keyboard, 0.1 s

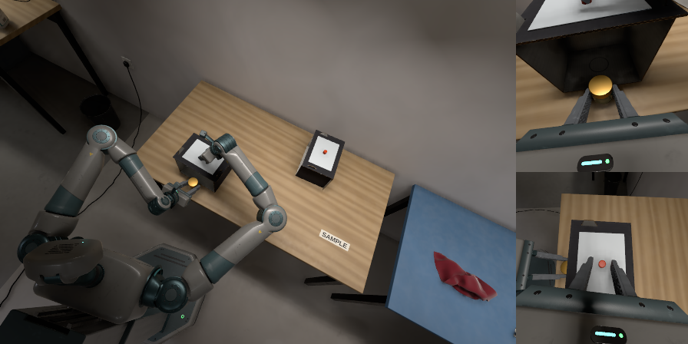R -137 1037 577, -40 87 30, 59 0 80, 42. L -198 1181 477, 37 67 64, 86 0 -50, 49. Base. Camera 1214, 10 90 43, 99 -11 0

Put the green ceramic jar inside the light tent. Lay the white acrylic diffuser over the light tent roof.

R> d9 r11 s7 L> d9 w15 x6
